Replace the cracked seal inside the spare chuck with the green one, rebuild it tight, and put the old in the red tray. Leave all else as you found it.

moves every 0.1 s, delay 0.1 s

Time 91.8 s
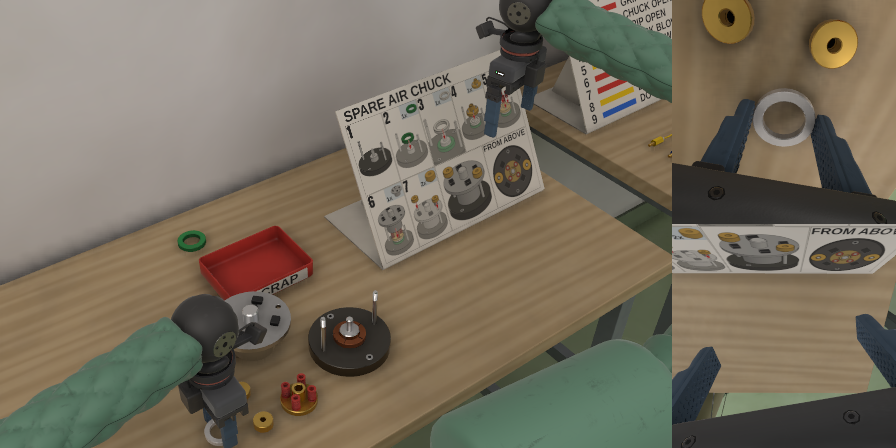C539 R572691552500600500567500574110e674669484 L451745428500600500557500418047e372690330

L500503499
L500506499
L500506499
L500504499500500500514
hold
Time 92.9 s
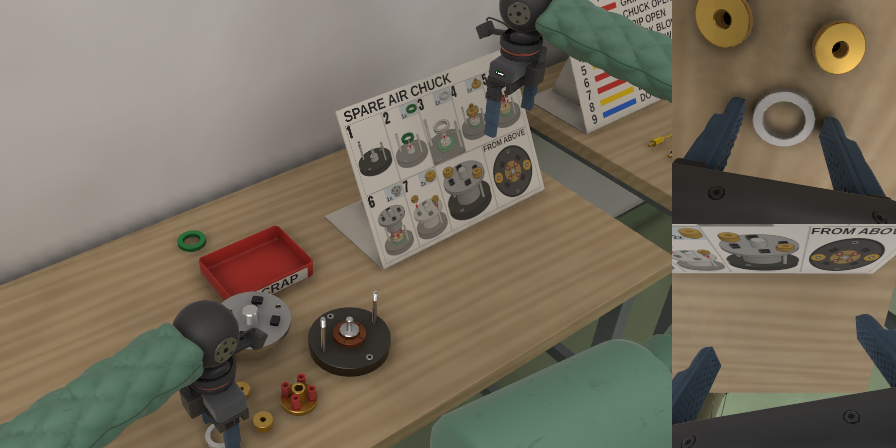C539 R572691552500600500567500574110e674669484 L451748428500600500557500418061e372691330

L506474504
L512465509
L521465518e512479530
L528468525e516478540
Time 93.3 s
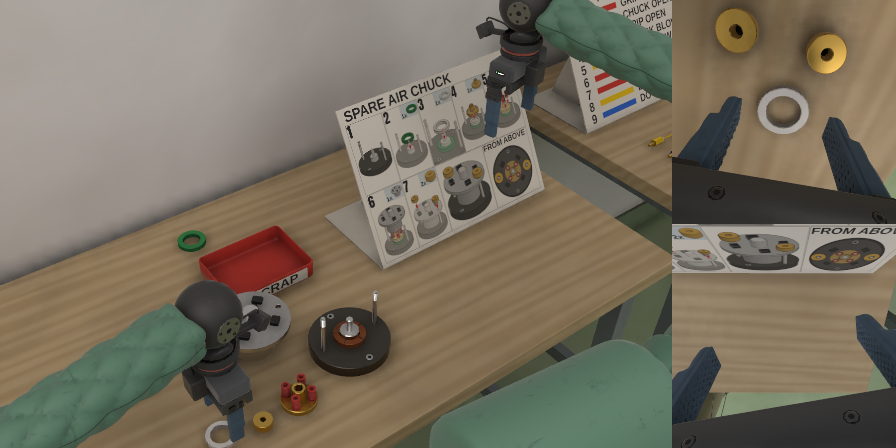C539 R572691552500600500567500574110e674669484 L454738430500600500557500418066e374686333

L532474529e519482546
L534478531e521485548
L536483532e523488549
L537486533e525490549
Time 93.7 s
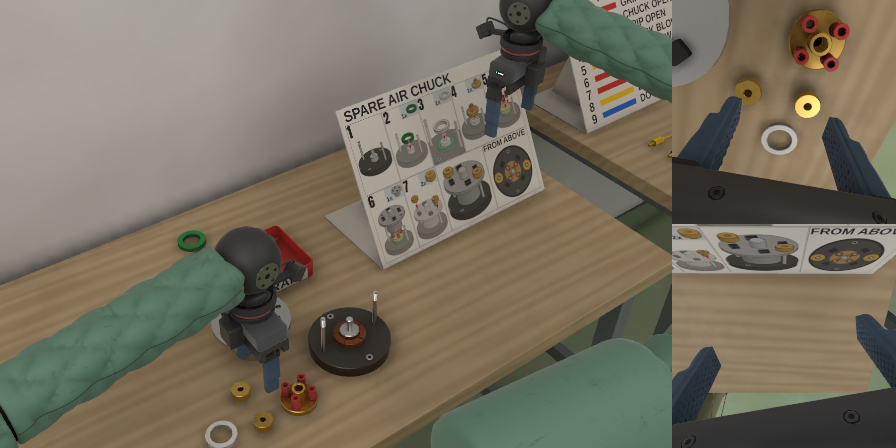C539 R572691552500600500567500574110e674669484 L467727443500600500557500418066e381677351

L537488533e527492548
L537490533e529494547
L538494534e530496546
L536498533e530499544
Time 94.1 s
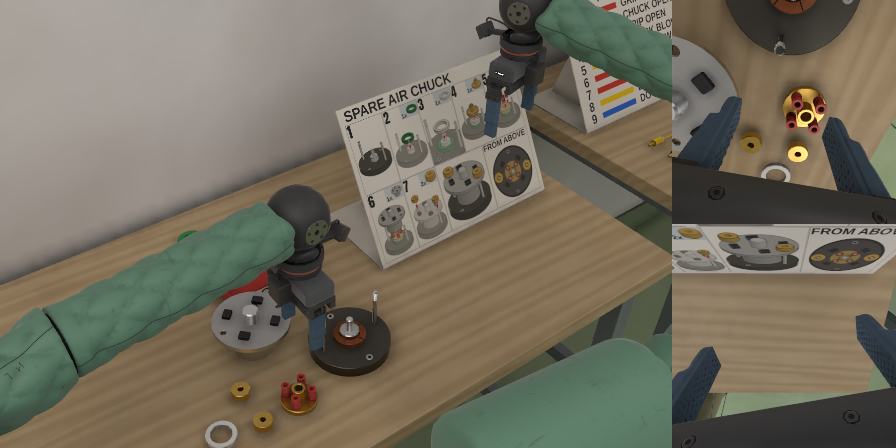C539 R572691552500600500567500574110e673669484 L483722458500600500557500418066e393672370

L532502528e527503539
L526507522e522507532
L516516514e514511523
L507523506e506514514
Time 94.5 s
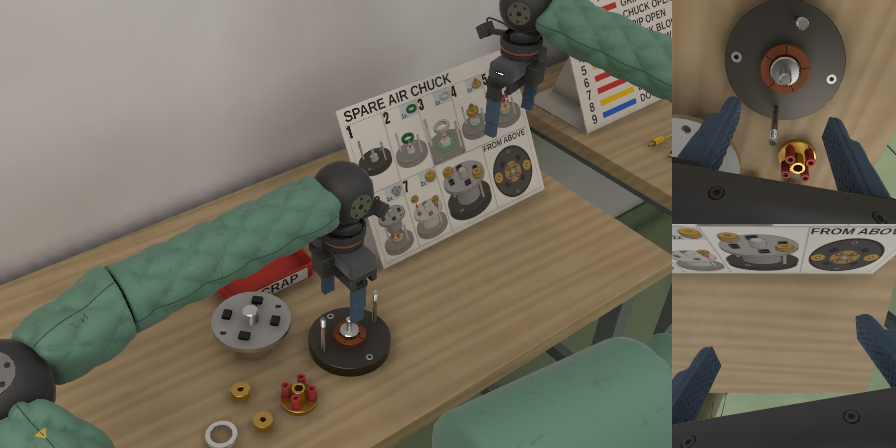C539 R572691552500600500567500574110e673668484 L498724471500600500557500418066e404671386

L502526500e501516509
L500523499e500516507
L500517499e500513506
L500509499e501509505
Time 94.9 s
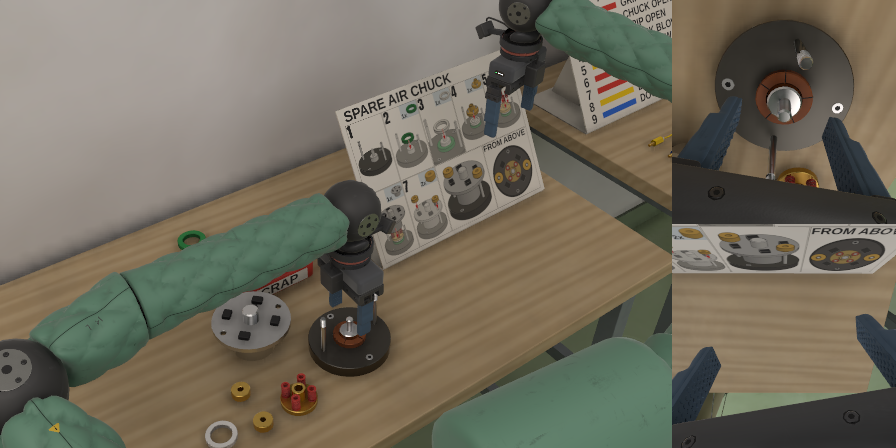C539 R572691552500600500567500574110e673668484 L499734473500600500557500418066e405676389

L500503498500501500500e501506504
hold
hold
L500499499
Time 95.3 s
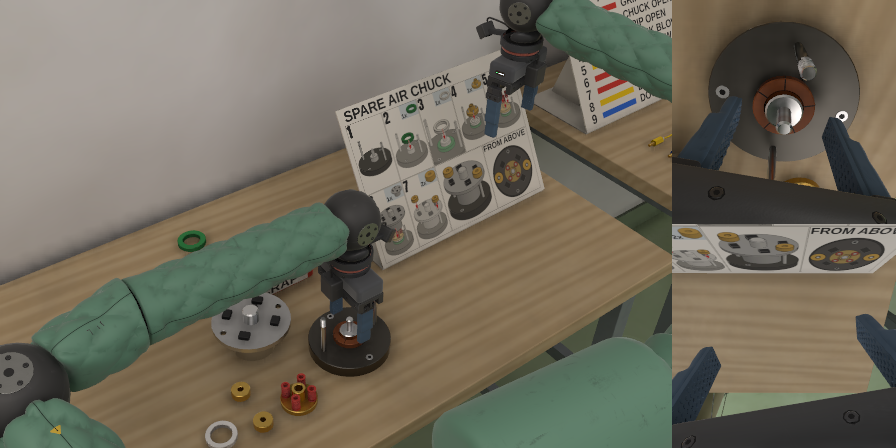C539 R572691552500600500567500574110e674668484 L499737473500600500556500417066e405678389

hold
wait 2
L500502498
L500507498
L500510499
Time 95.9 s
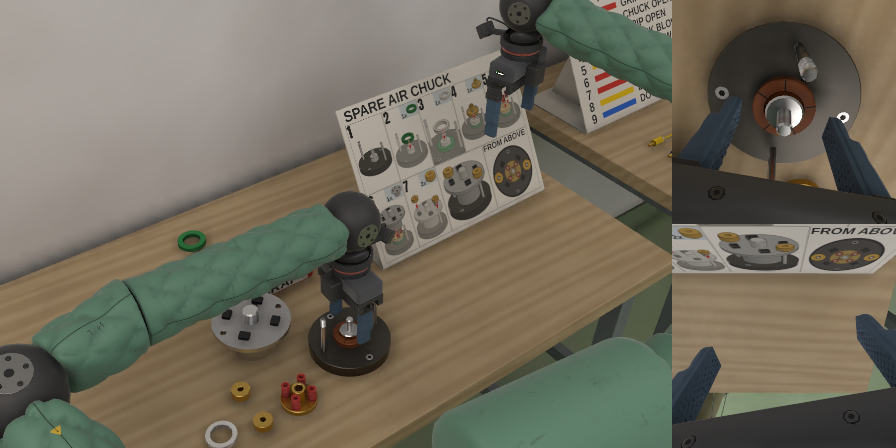C539 R572691552500600500567500574110e674668484 L499739473500600500556500417066e405678390

L501510499
L501507499
L500504499
hold
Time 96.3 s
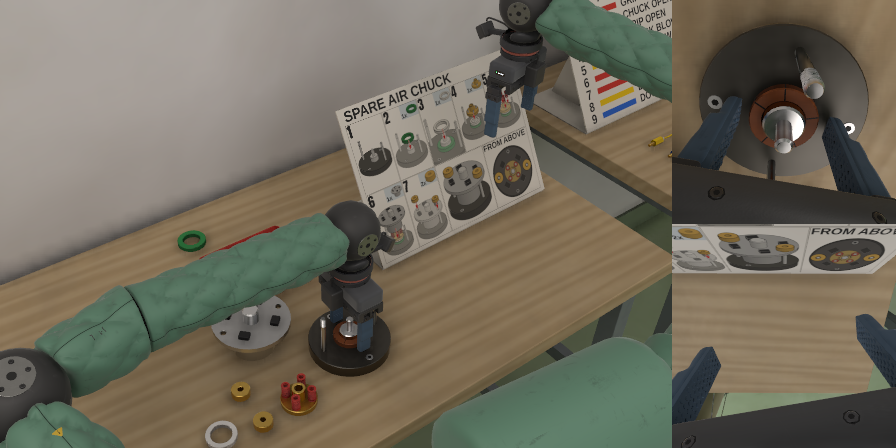C539 R572691552500600500567500574110e674668484 L500743473500600500556500417066e404681390

hold
L500498498500500500484
hold
hold
L500499499
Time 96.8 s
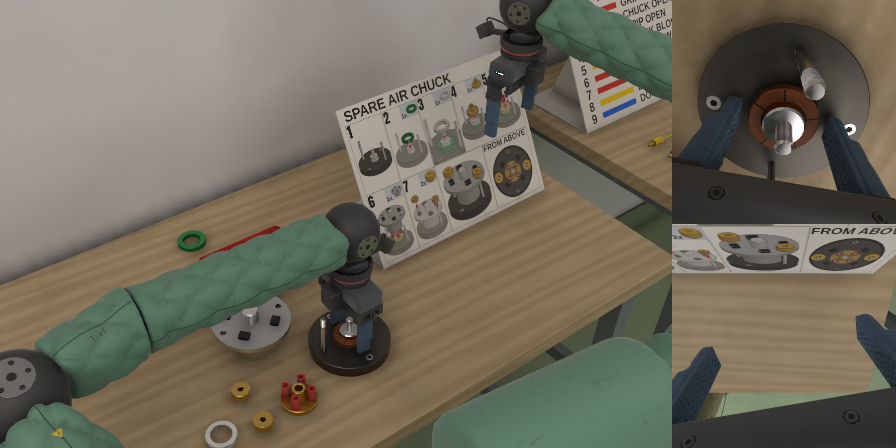C539 R572691552500600500567500574110e674668484 L500743473500600500556500417056e404681390

hold
hold
L500492499
L500485499
L500478499e503491500
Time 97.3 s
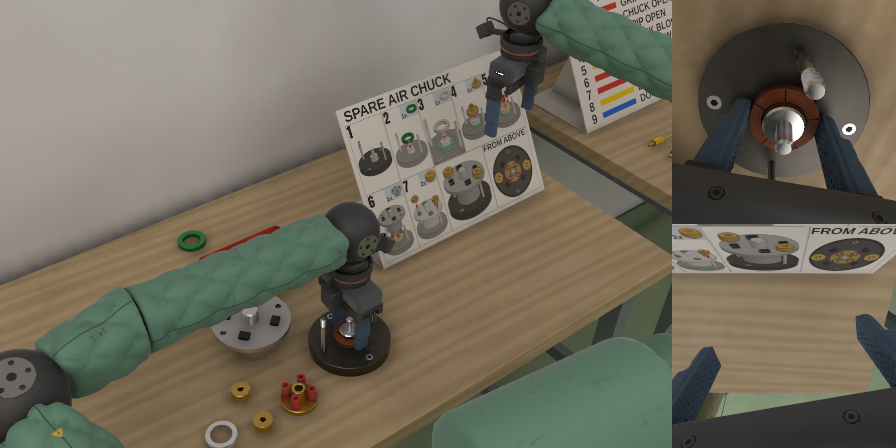C539 R572691552500600500567500574110e674668484 L499742473500600500556500417053e404681390

L500473498e504487499
L501468498
L500467499
L495471504
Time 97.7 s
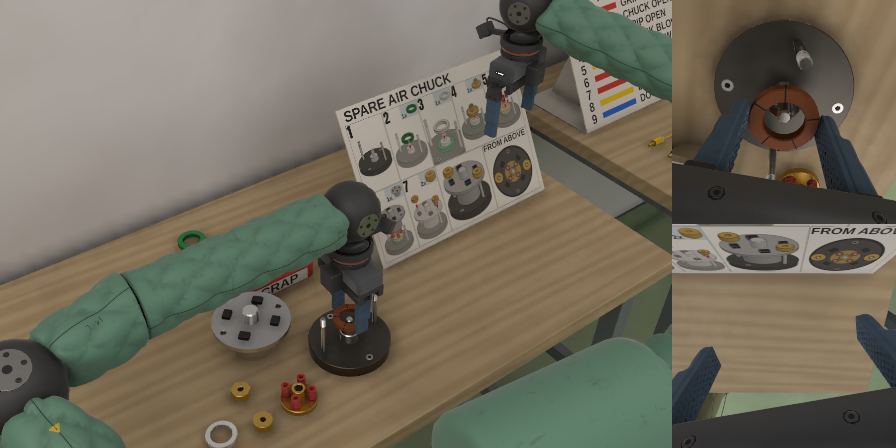C539 R572691552500600500567500574110e674668484 L500732473500600500556500417053e405675389

L489477510
L479483520
L470489529e503503505
L466495534e504506507
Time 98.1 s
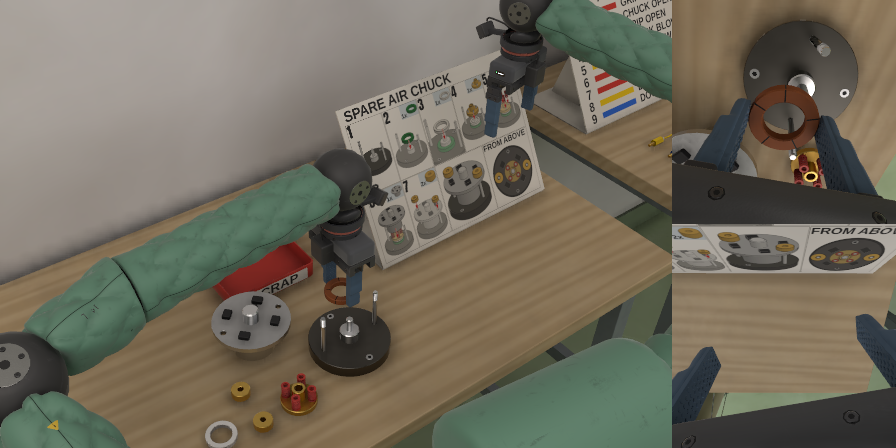C539 R572691552500600500567500574110e673668484 L494721478500600500556500417053e406672388

L465499535e505509510
L464503536e506512512
L464505536e507514514
L465508535e508515515
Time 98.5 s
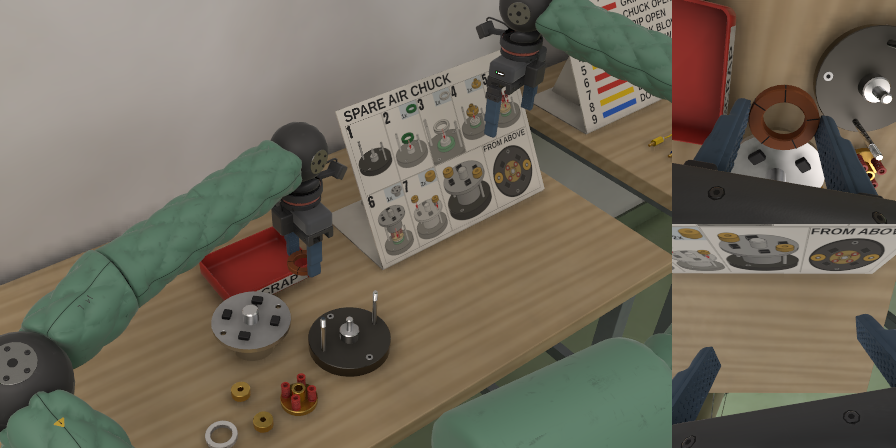C539 R572691552500600500567500574110e673668484 L479721494501600499556499417053e407674390

L466511533e510515517
L468515531e510518517
L472518528e511517517
L479519521
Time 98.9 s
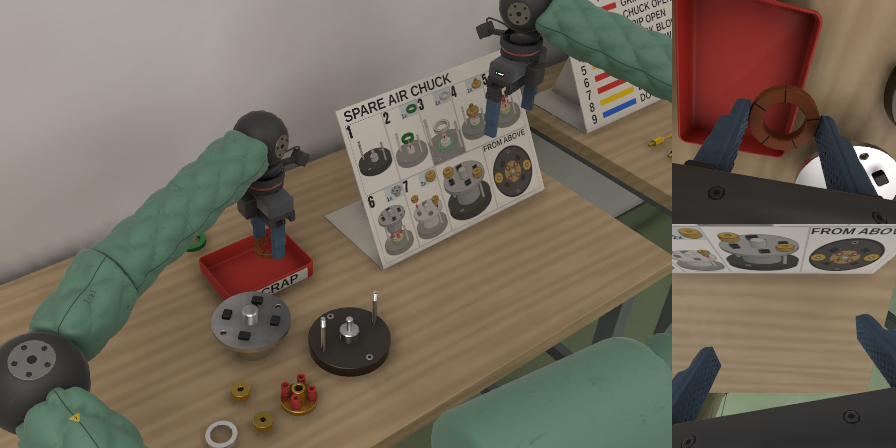C539 R572691552500600500567500574110e674668484 L464727510500600499556499417053e409680395

L486519513
L493514506
L498508501
L500503499
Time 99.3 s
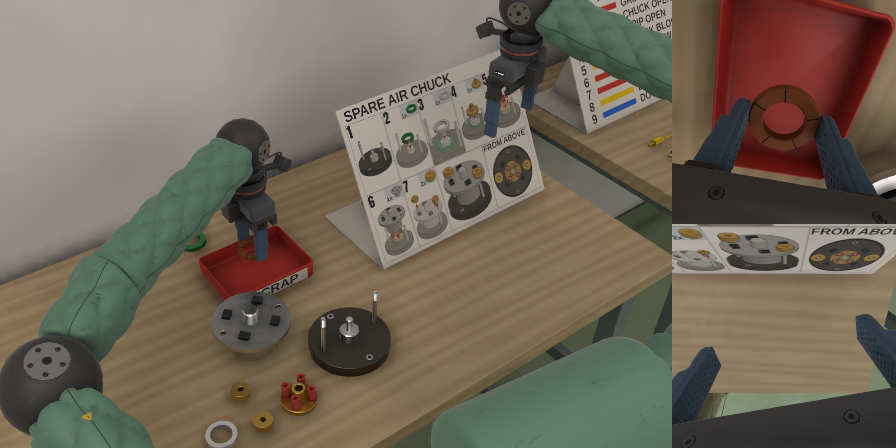C539 R572691552500600500567500574110e674668484 L457735517500600499556499417053e411685398

L500501499
hold
hold
hold
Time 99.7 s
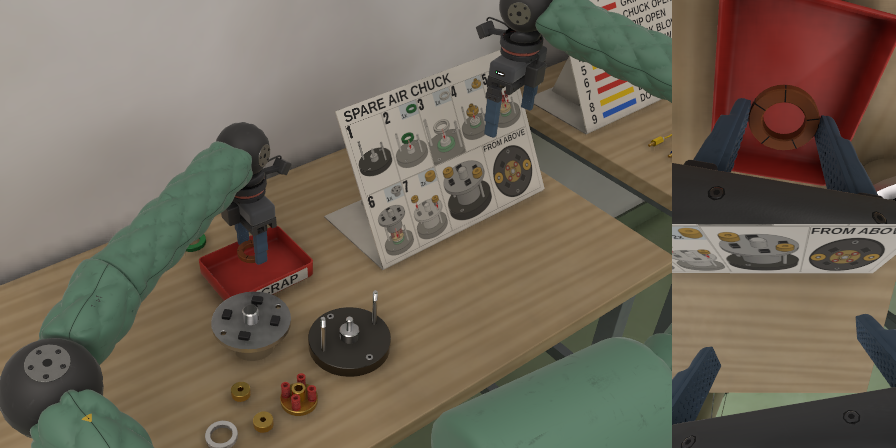C539 R572691552500600500567500574110e674669484 L457736517500600500556500417053e411686398

L501504498
L501510498
L500515499
L500516499e503512506
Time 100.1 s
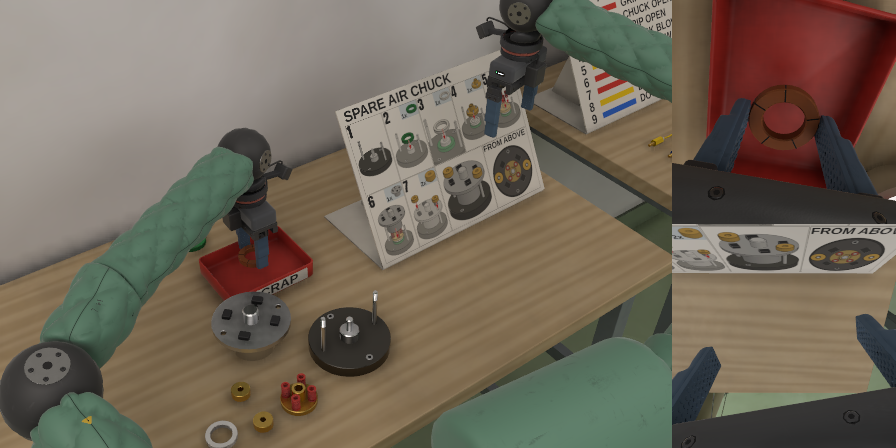C539 R572691552500600500567500574110e674668484 L457740517500600500556500417053e410687399

L500515498e503510505
L500512498
L500507499
L500503499501499500513
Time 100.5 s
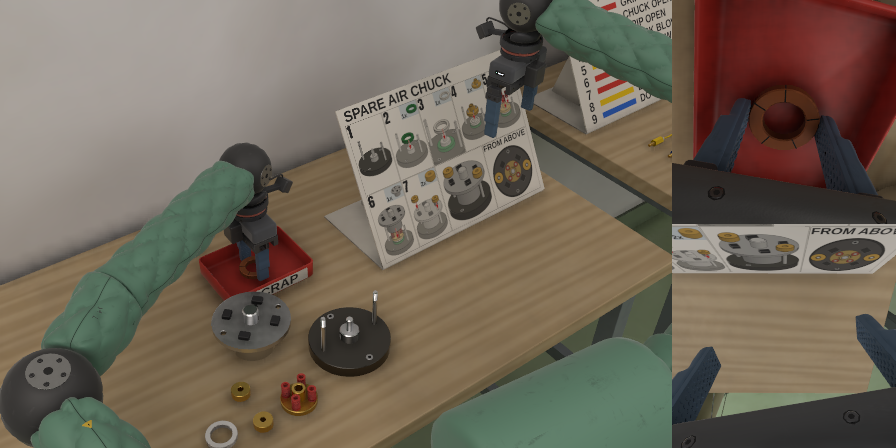C539 R572691552500600500567500574110e674669484 L457746517500600500556500417053e410690399

hold
L500499498500500500500
hold
hold
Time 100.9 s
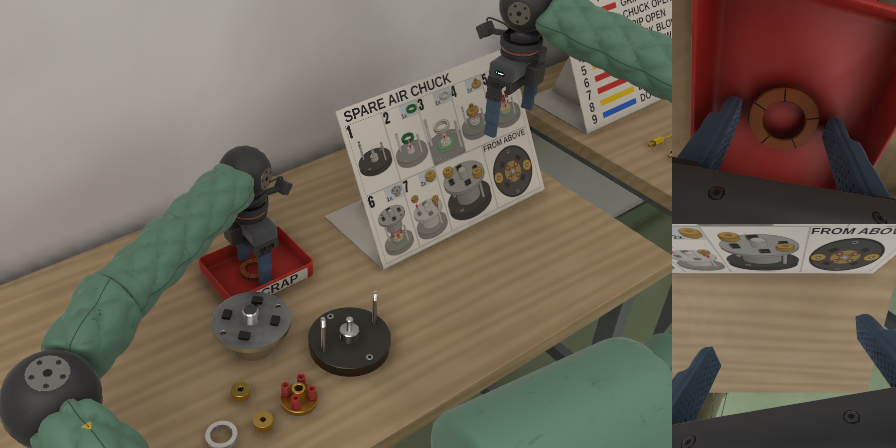C539 R572691552500600500567500574110e674669484 L457747517500600500556500417066e409691399

hold
L500493499
L500486499
L500478498
L499474499
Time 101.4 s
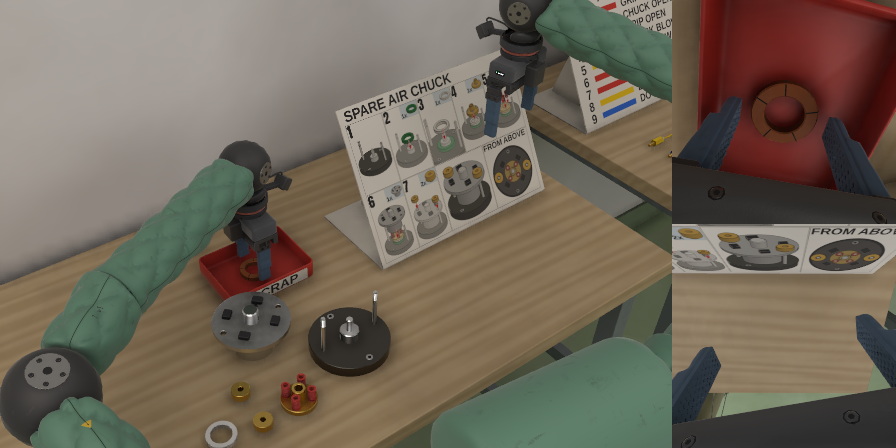C539 R572691552500600500567500574110e674669484 L457744517500600500556500417066e410690399

L494476503e509492506
L486480508e511494509
L475487515e513501513
L466493521e515507516
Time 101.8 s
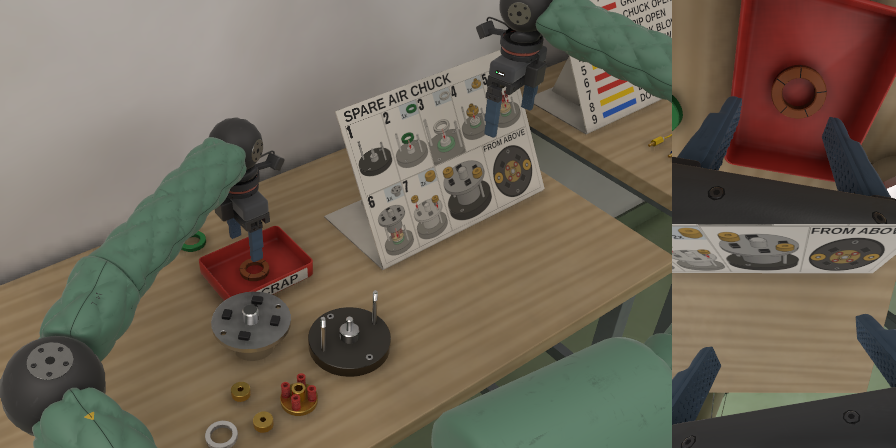C539 R572691552500600500567500574110e674668484 L453734520500600500556500417066e411685399

L461499524e518510519
L459503525e521512522
L464507522e522514522
L469509519e523515522
